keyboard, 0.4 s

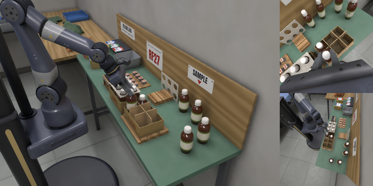R -66 555 866, 52 85 -2, -3 -1 -100, 27. Camera 726, -3 55 84, 100 5 0

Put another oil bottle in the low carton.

> f42 w1 x27
